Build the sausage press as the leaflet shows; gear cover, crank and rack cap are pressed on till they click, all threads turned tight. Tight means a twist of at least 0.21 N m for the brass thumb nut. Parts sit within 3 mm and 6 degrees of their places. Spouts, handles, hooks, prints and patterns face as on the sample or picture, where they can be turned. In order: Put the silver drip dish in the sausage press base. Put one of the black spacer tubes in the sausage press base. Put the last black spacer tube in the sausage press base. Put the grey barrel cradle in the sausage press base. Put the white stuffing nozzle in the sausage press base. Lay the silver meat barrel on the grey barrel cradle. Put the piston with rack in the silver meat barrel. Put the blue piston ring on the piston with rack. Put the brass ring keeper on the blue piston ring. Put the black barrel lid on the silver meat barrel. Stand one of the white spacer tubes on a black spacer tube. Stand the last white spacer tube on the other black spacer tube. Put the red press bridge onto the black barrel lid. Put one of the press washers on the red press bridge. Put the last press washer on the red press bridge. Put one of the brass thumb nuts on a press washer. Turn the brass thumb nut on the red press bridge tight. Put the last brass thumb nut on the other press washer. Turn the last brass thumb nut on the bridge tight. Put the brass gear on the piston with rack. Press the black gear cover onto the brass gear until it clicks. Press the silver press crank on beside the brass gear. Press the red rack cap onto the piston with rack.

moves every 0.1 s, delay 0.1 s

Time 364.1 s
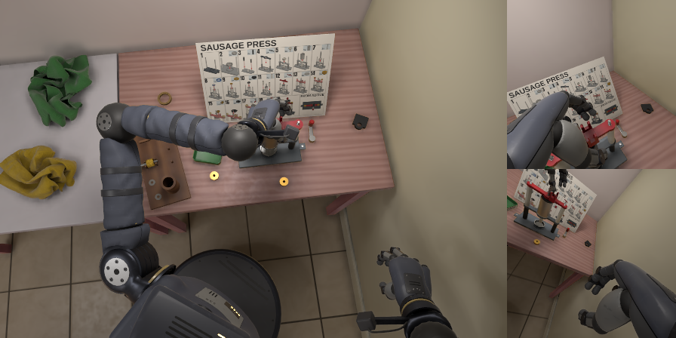C574 R567698246500600500515500599033t515523625i524571625m506571625r490541566l478539559e592696163 L517707335542591500492504400055t515489625i524418625m507419625r490460566l479461559e418689331

L522517469502512509500
L519527471502512509500
L516535474503513509500e521504500
L514540475503513510500e519506500
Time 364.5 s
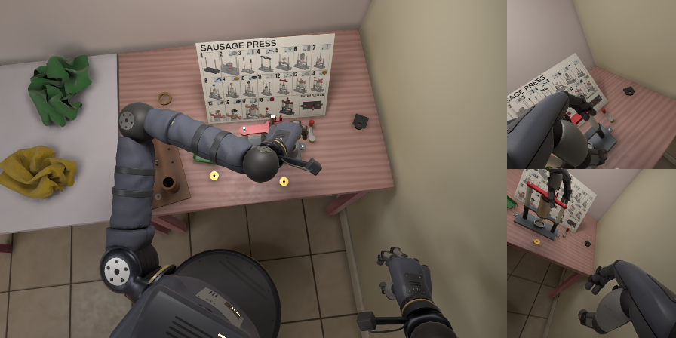C574 R567698246500600500515500599033t515523625i524571625m506571625r490541566l478539559e592696163 L526717320527596498470506405055t515489625i524418625m507419625r490460566l479461559e433688330

L513543475502513510500e522510500
L513544474502514510500e525513499
L513543475503514510500e526512498
L512539477503513510500
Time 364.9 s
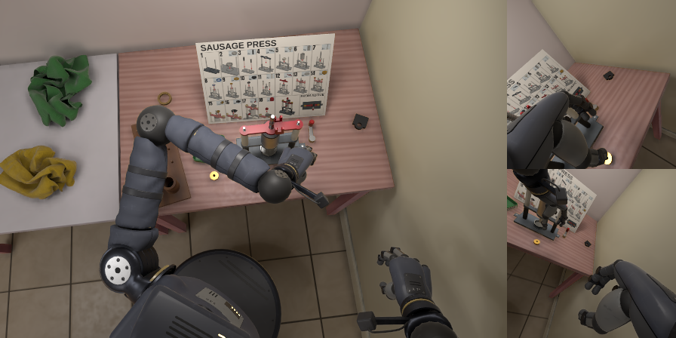C574 R567698246500600500515500599033t515523625i524571625m506571625r490541566l478539559e592696163 L531736309511599498451504413055t515489625i524418625m507419625r490460566l479461559e443693330

L511533481502511508500
L508525486501508506500
L505517490501505504500
L502509494501503502500
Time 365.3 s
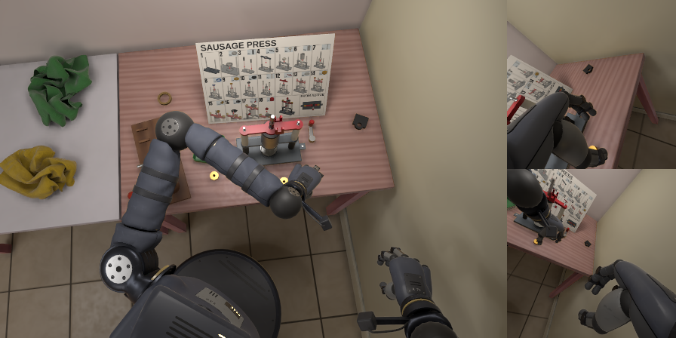C574 R567698246500600500515500599033t515523625i524571625m506571625r490541566l478539559e592696163 L534747303501600500440500420055t515489625i524418625m507419625r490460566l479461559e450696329

hold
L500500500
hold
hold
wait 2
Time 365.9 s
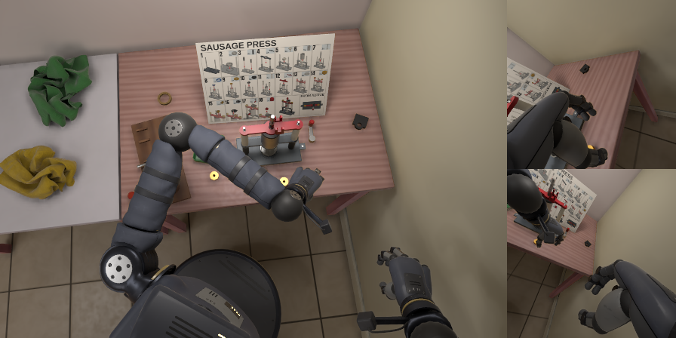C574 R567698246500600500515500599033t515523625i524571625m506571625r490541566l478539559e592696163 L534748302500600500439500421055t515489625i524418625m507419625r490460566l479461559e452697328

R500498500 L500497500
R500494500e500494500 L500494500e500492499
R499489500e500489500 L500489500e500486500
R499484500e500484500 L499485499e500483500
R500481500e500481500 L499482499e500481500
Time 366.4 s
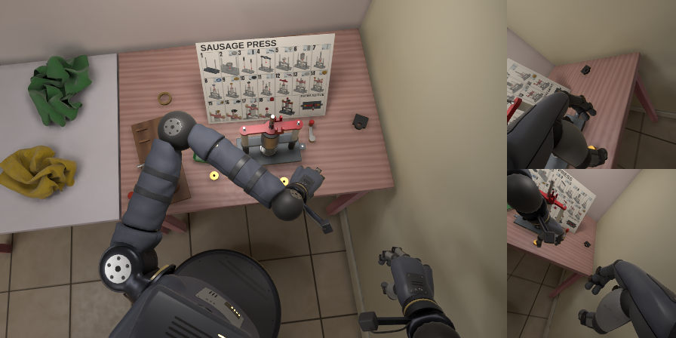C574 R567695246500600500515500599033t515523625i524571625m506571625r490541566l478539559e592692163 L535745302500600500439500421055t515489625i524418625m507419625r490460566l479461559e451692328

R500478500e500479500 L499478500e500479500
R500474500e500477502 L500473501e500476500
R500473500e500476502 L500473500e500476500
R499475500e500476501 L500475500e500477500
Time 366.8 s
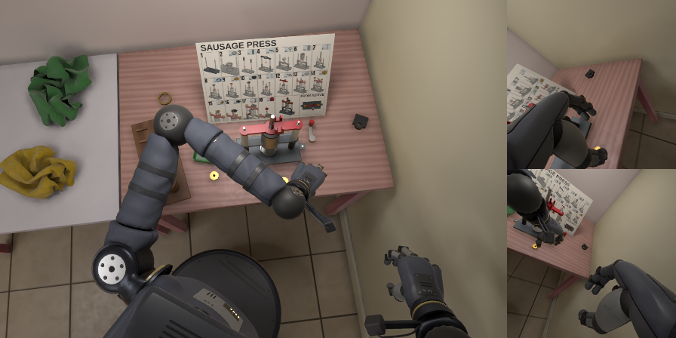C574 R567685246500600500515500599033t515523625i524571625m506571625r490541566l478539559e592682164 L534735302500600500439500421055t515489625i524418625m507419625r490460566l479461559e451682328

R499476500e500477500 L500477500e500477500
R500478500e500478500 L500478500e500478500
R500480500e500479499 L500479500e500479500
R500480500e500479499 L500479500e500479500
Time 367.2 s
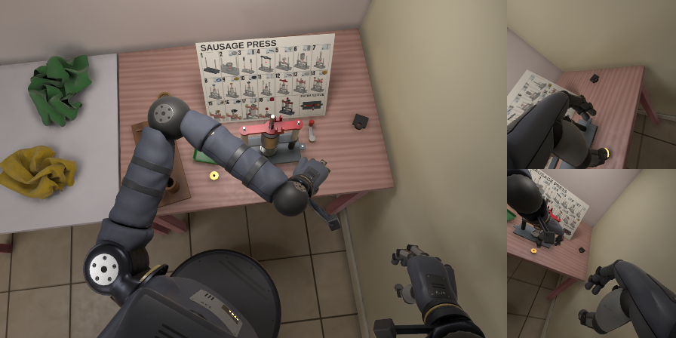C574 R567676246500600500515500599033t515523625i524571625m506571625r490541566l478539559e592674164 L534726302500600500439500421055t515489625i524418625m507419625r490460566l479461559e451675328

R500478500e500478500 L500478500e500478500
R500477500e500478501 L500477500e500477500
R500478500e500479500 L500478500e500478500
R500480500e500480500 L500480500e500480500
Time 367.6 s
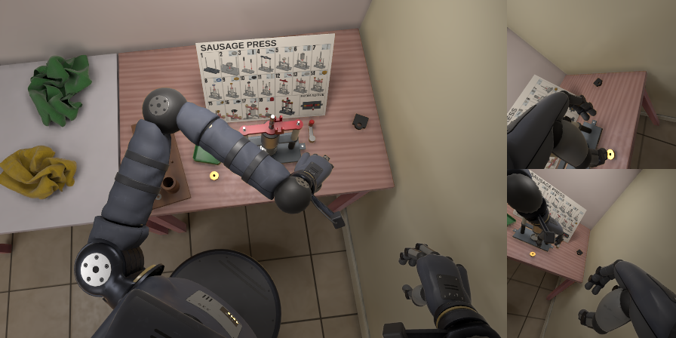C574 R567666246500600500515500599033t515523625i524571625m506571625r490541566l478539559e592665164 L534716302500600500439500421055t515489625i524418625m507419625r490460566l479461559e451665328

R500481500e500480499 L500481500e500481500
R500479500e500479500 L500479500e500479500
R499479500e500479500 L499479500e500479500
R499479500e500479500 L499479500e500479500
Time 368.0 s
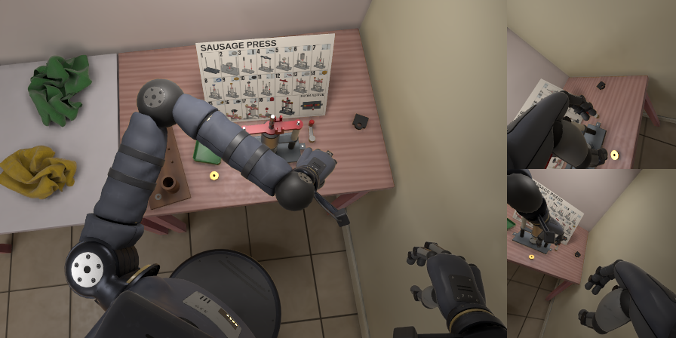C574 R567656246500600500515500599033t515523625i524571625m506571625r490541566l478539559e592654164 L534706302500600500439500421055t515489625i524418625m507419625r490460566l479461559e451654328

R500478500e500479500 L500479500e500479500
R500479500e500480500 L500480500e501479500
R500479500e500479500 L500479500e500479500
R500479500e500479499 L500479500e500479500
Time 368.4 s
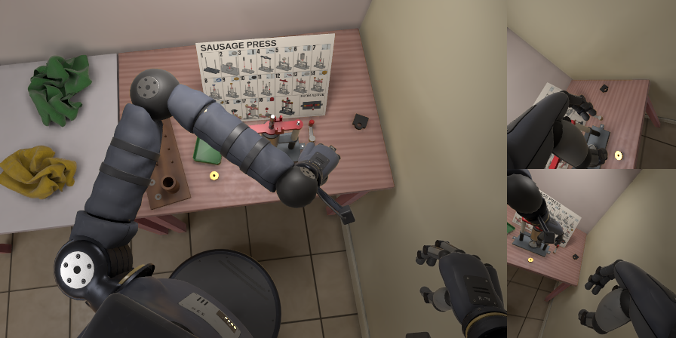C574 R567649246500600500515500599033t515523625i524571625m506571625r490541566l478539559e592647164 L534699302500600500439500421055t515489625i524418625m507419625r490460566l479461559e451648328

R500479500e500479499 L500479500e500479500
R499479500e500479500 L499479499e500479500
R500480500e500479500 L500479499e500479500
R500479500e500479500 L500479500e500479500
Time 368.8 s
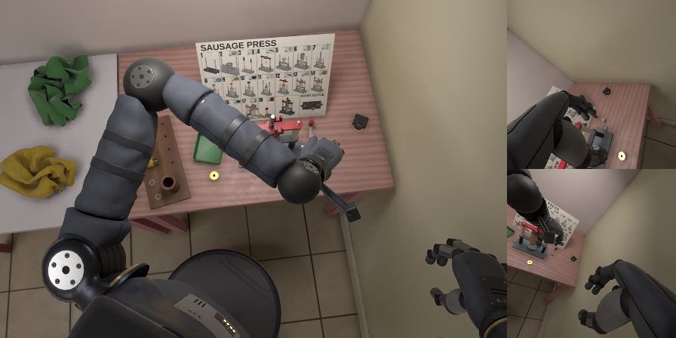C574 R567640246500600500515500599033t515523625i524571625m506571625r490541566l478539559e592638164 L534690302500600500439500421055t515489625i524418625m507419625r490460566l479461559e451639328

R500479500e500479500 L500479500e500479500
R499481500e500480499 L500481500e500480500
R499485500e500482497 L500484500e500482500
R500489500e500486497 L499489500e500487501
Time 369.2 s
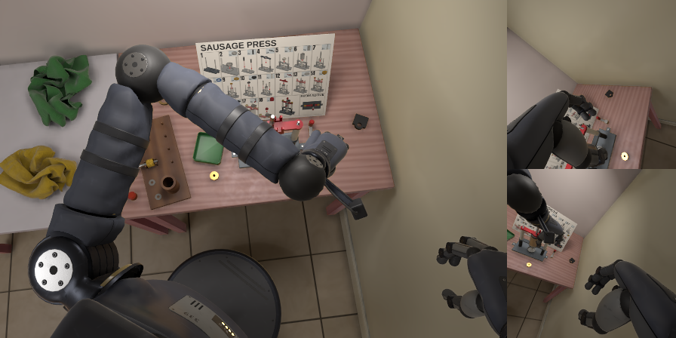C574 R567630246500600500515500599033t515523625i524571625m506571625r490541566l478539559e592627163 L534680302500600500439500421055t515489625i524418625m507419625r490460566l479461559e451628328

R500493499 L499494500e499493501
hold
hold
hold
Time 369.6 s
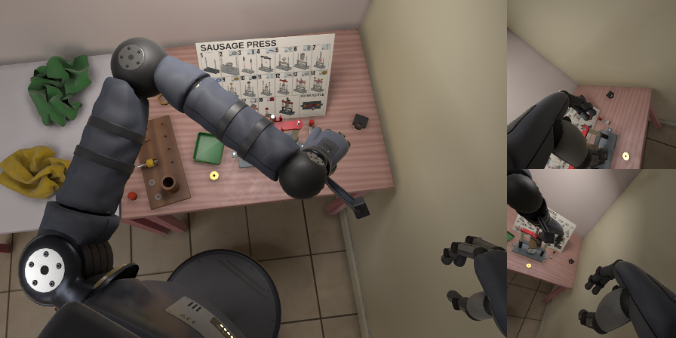C574 R567628246500600500515500599033t515523625i524571625m506571625r490541566l478539559e592626163 L534678302500600500439500421055t515489625i524418625m507419625r490460566l479461559e451626328

hold
R500499500
B500500506
B500500518
B500500534
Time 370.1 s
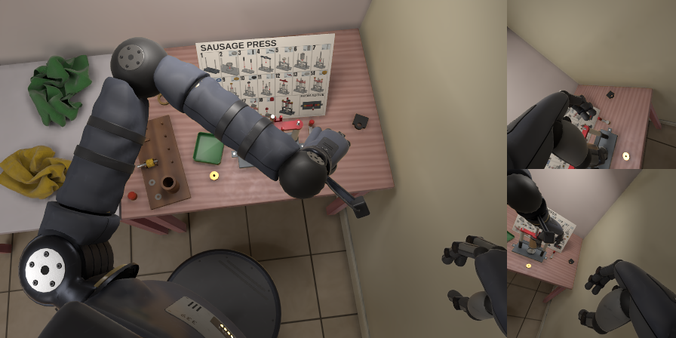C574 R567628247500600500514500599033t515523625i524571625m506571625r490541566l478539559e593626166 L533678303500600500440500420055t515489625i524418625m507419625r490460566l479461559e449626328

R498500503 B500500548
L498500502 B500500559
L497500502 B500500567
B500500572
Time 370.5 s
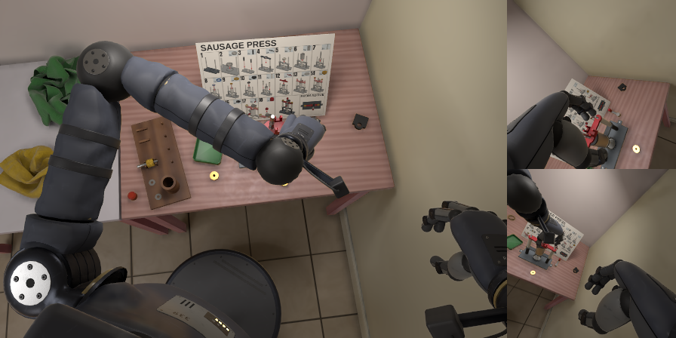C574 R559628263500600500500500600033t515523625i524571625m506571625r490541566l478539559e597626189 L518678313500600500452500412055t515489625i524418625m507419625r490460566l479461559e428626325

B500500574
B500500572
B500500566
B500500557
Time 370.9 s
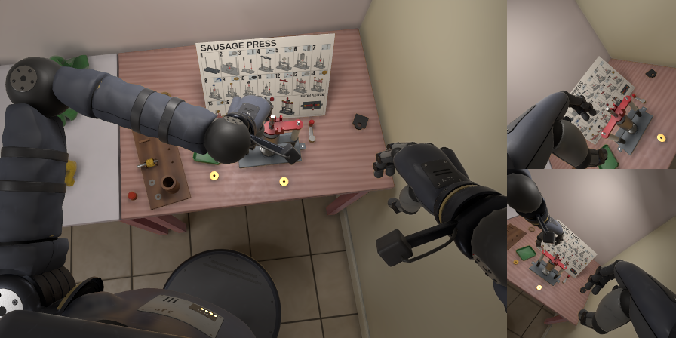C574 R543628284500600500478500598033t515523625i524571625m506571625r490541566l478539559e597626218 L492678324500600500472500404055t515489625i524418625m507419625r490460566l479461559e403626316

B500500546
B500500533
L502499499 B500500518
R502500498
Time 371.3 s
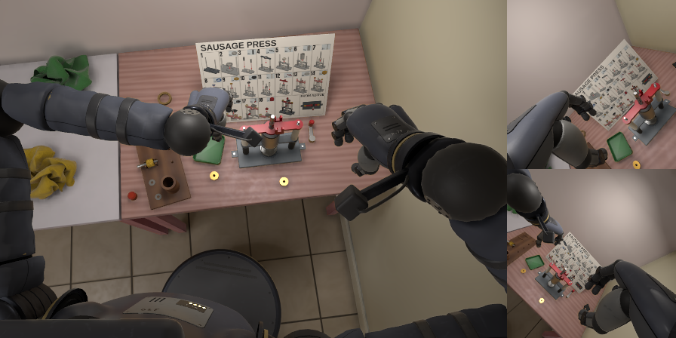C574 R532628294500600500466500594033t515523625i524571625m506571625r490541566l478539559e595626233 L477678327500600500484500401055t515489625i524418625m507419625r490460566l479461559e392626309

L503499499
hold
L500500500
hold
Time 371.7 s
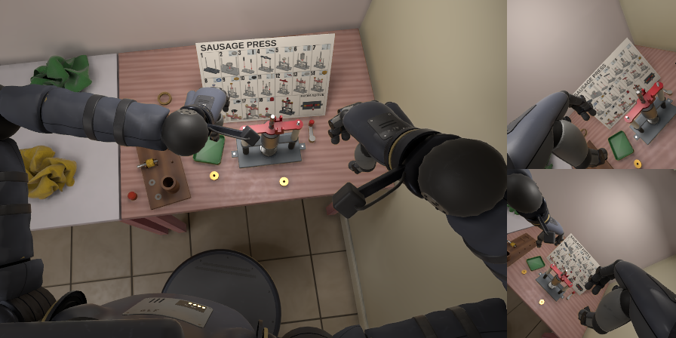C574 R533628293500600500466500594033t515523625i524571625m506571625r490541566l478539559e595626233 L478678327500600500485500401055t515489625i524418625m507419625r490460566l479461559e392626309

hold
hold
hold
hold
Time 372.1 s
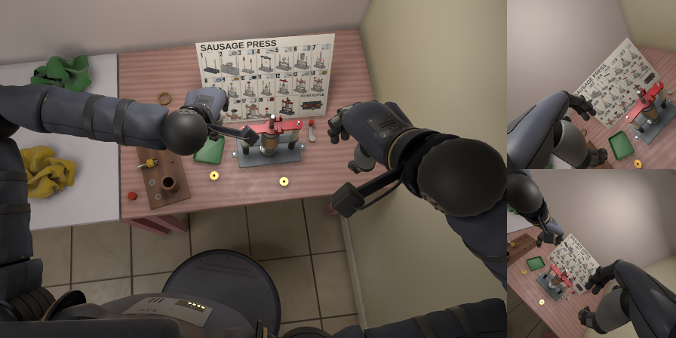C574 R533628293500600500466500594033t515523625i524571625m506571625r490541566l478539559e595626233 L477678327500600500485500401055t515489625i524418625m507419625r490460566l479461559e392626309

Lt500502500i499496501m499504498
Lt500509501i496488501m498518489
Lt500518500i493481500m499532472
Lt500520498i493482497m500532458
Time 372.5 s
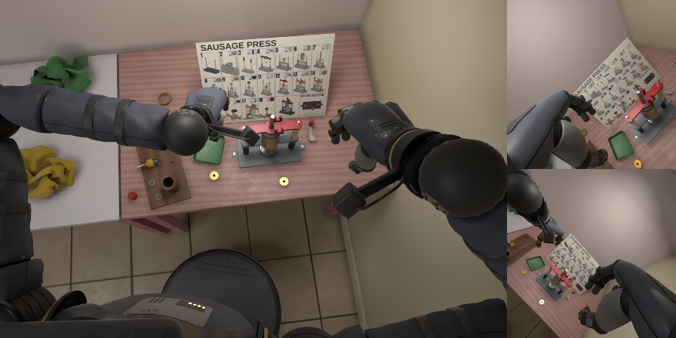C574 R533628293500600500466500594033t515523625i524571625m506571625r490541566l478539559e595626232 L477678327500600500485500401058t515491625i523413627m505425622r490460566l479461559e392626309

Lt501514497i495488497m502517464
Lm501506478
Lt500503499
Lm500501497
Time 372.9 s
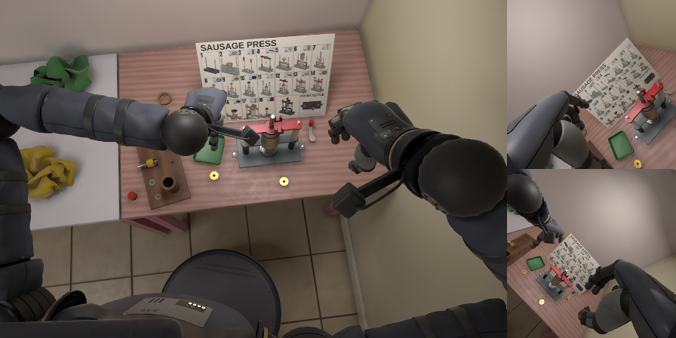C574 R533628293500600500466500594033t515523625i524571625m506571625r490541566l478539559e595626233 L477678327500600500485500401071t515511623i516394624m506456578r490460566l479461559e392626309

hold
Lm500500499
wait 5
L495506499500501500500t500489502i499511502
L490513498500502500500t500484501i499518499
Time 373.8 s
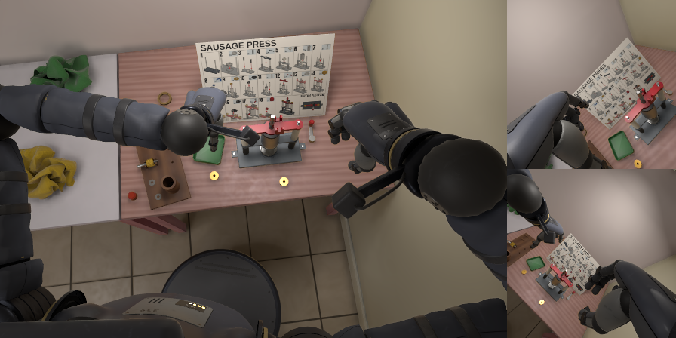C574 R533628293500600500466500594033t515523625i524571625m506571625r490541566l478539559e595626233 L477678327500600500484500401072t515512623i515394624m506456574r490460566l479461559e392626309

L482523498500504500500t500484497i500516497
L475531497500505500500t500488492i500512489
L470537496500506500500t501487483i501512484
L469540495500507500500i501511487e464520490
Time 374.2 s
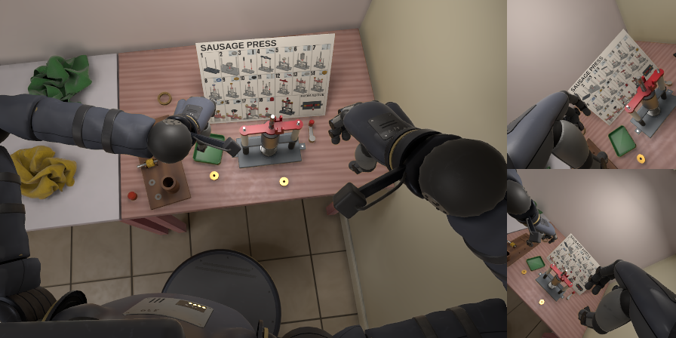C574 R533628293500600500466500594033t515523625i524571625m506571625r490541566l478539559e595626232 L467691326500600500477500403037t516490616i515419614m506456574r490460566l479461559e381634308

L468541495500507500500t500493494i500502498e464520487
L468541495500507500500t499495499i500503499m500500499r500500499l500500499e465520486
L469541495500507500500t500498499m501500500r500500501l501500500e466520483
L469541495500507500500t501498497i501502497m500500501r500500501
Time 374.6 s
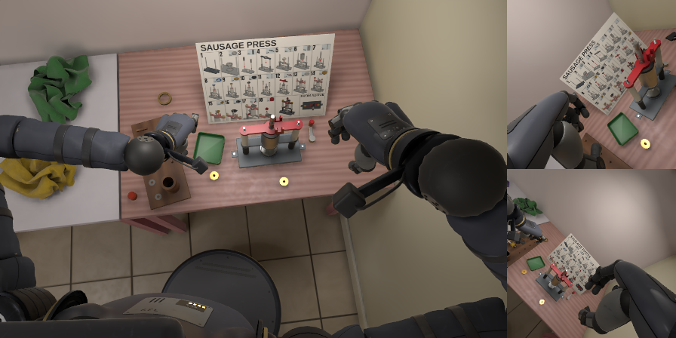C574 R533628294500600500466500594033t515523625i524571625m506571625r490541566l478539559e595625233 L454709324500600501467501406026t515482609i516425609m506456574r490460566l479461559e366643302

L468542494500507500500i500501499m500500501r500500501l500500501
L468541495500507500500t500498499i500502499
L469542495500506500500t500493498i501509497m500500497r500500498l500500498
L470542495500506500500t500499500i500501500m500500499r500500499l501500500e478512480
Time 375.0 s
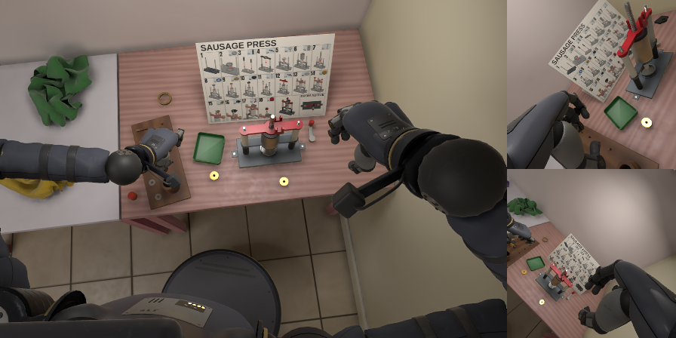C574 R533628293500600500466500594033t515523625i524571625m506571625r490541566l478539559e595626232 L440727322500600500458500409022t516479606i517429607m506456574r490460566l478461559e353651293

L471543494500506500500i499498501
L472543494500505500500m500500501r500500501l500500501
L473545493500504500500i500498500
L474544493500504500500
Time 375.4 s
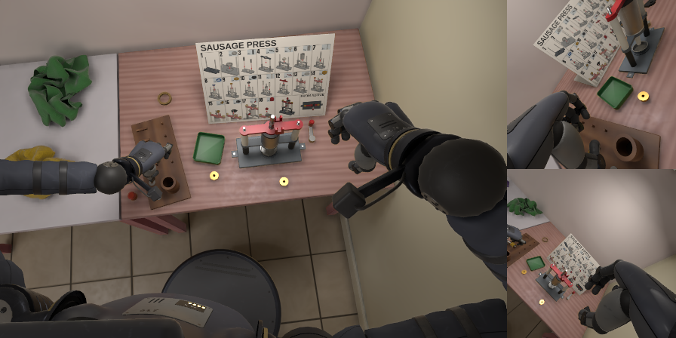C574 R533628293500600500466500594033t515523625i524571625m506571625r490541566l478539559e595626232 L430743320500600500451500413023t516479606i516427608m506456574r490460566l479461560e348656287

L476544492500504500500e494514489
L478542493500503500500
L481537493500503500500
L484530495500502500500
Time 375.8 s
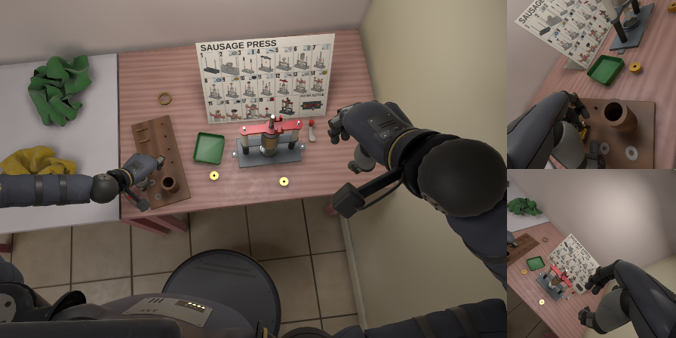C574 R533628293500600500466500594033t515523625i524571625m506571625r490541566l478539559e595626233 L419763316500600500446500416023t516480606i517427607m506456574r490460566l479461560e345664280

L489521496
L493513497500501500500
L497506499
hold
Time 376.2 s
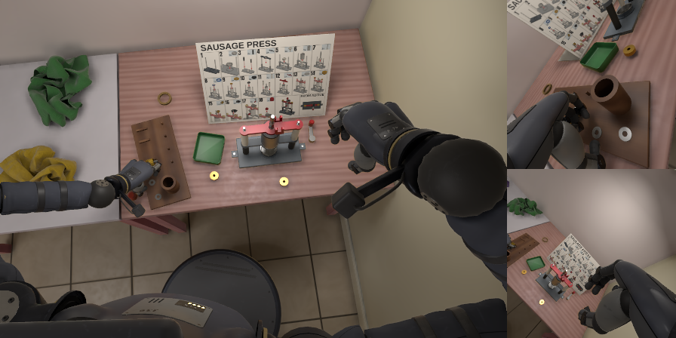C574 R533628293500600500466500594033t515523625i524571625m506571625r490541566l478539559e595626233 L415770315500600500445500417023t516480606i517427607m506456574r490460566l479461560e344667278

hold
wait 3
L500499501
hold
hold
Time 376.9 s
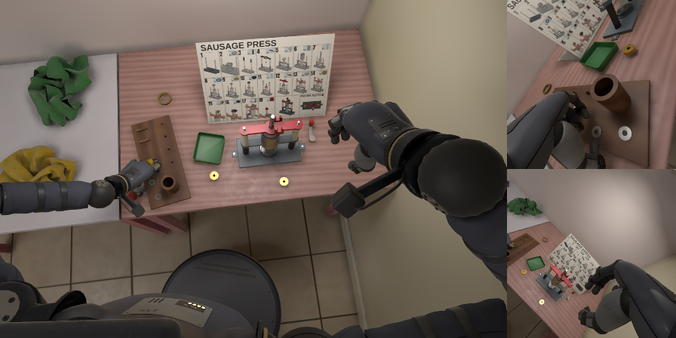C574 R533628293500600500466500594033t515523625i524571625m506571625r490541566l478539559e595626233 L415770315500600500445500417023t516480606i517427607m506456574r490460566l479461560e344667278

hold
L500505500
L500511500
L500513500
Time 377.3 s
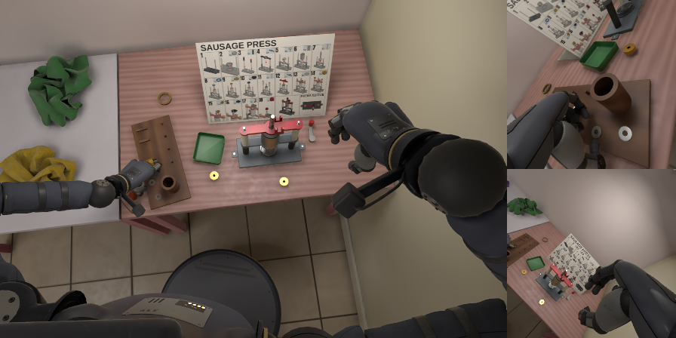C574 R533628293500600500466500594033t515523625i524571625m506571625r490541566l478539559e595626233 L415771315500600500445500417023t516480606i517427607m506456574r490460566l479461560e344668279

L500510500
L500505501
L500502500
hold
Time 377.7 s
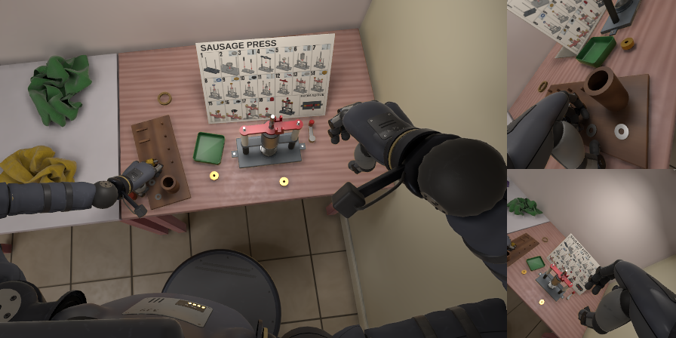C574 R533628293500600500466500594033t515523625i524571625m506571625r490541566l478539559e595626233 L415775316500600500445500417023t516480606i517427607m506456574r490460566l479461560e346671279

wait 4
L499500500i499500501
hold
hold
hold
Lt500496500i500504500
Lt501495500i501505500
Li501505500
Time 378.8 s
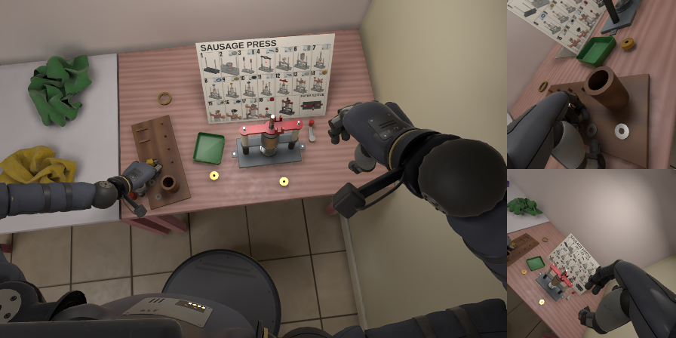C574 R533628293500600500466500594033t515523625i524571625m506571625r490541566l478539559e595626233 L415775316500600500445500417021t516478606i517428608m506456574r490460566l479461560e346671278

Li501505500
Lt500498500i500505500
Li500505500
Lt500497500i500505500
